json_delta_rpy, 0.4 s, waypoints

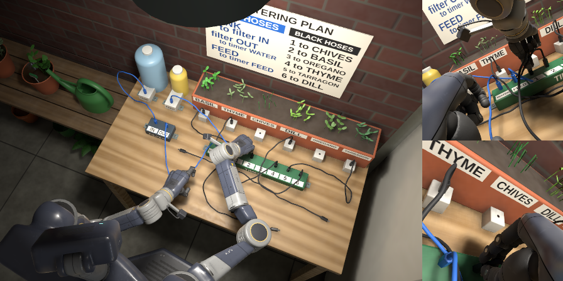R 675 -106 922, 7 -5 -100, 97 -22 8, 0, tips 15 38 124, 24 51 126, 7 50 125, -10 42 59, -22 40 54. L 450 -9 963, 44 -21 -87, -90 -12 -42, 26, tips 16 -18 106, 16 -75 107, 6 -44 75, -10 -40 66, -21 -40 59. Base. Camera 76 -327 2372, 36 22 -91, 48 -87 -2

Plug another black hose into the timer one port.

{"right": {"position": {"x": -0.4, "y": 0.0, "z": -7.0}, "rotation": {"roll": 0.2, "pitch": 0.7, "yaw": -0.1}, "thumb": {"thumb_x": 1.0, "thumb_y": 7.9, "thumb_z": -2.0}, "index": {"index_x": -2.0, "index_y": -5.7, "index_z": -2.2}, "middle": {"middle_x": -0.3, "middle_y": -4.5, "middle_z": -2.0}, "ring": {"ring_x": -0.3, "ring_y": 0.8, "ring_z": -1.2}, "little": {"little_x": 0.2, "little_y": 0.7, "little_z": -0.7}}, "left": {"position": {"x": 2.7, "y": -0.7, "z": -1.1}, "rotation": {"roll": 0.0, "pitch": 0.2, "yaw": -0.5}, "thumb": {"thumb_x": -0.1, "thumb_y": -0.1, "thumb_z": -0.1}, "index": {"index_x": -0.1, "index_y": -0.1, "index_z": 0.0}, "middle": {"middle_x": 0.0, "middle_y": 0.0, "middle_z": 0.1}, "ring": {"ring_x": 0.0, "ring_y": 0.0, "ring_z": 0.1}, "little": {"little_x": -0.6, "little_y": -0.1, "little_z": -0.1}}, "base": {"forward": 0.0, "left": -0.3, "turn_left": 0.0}}
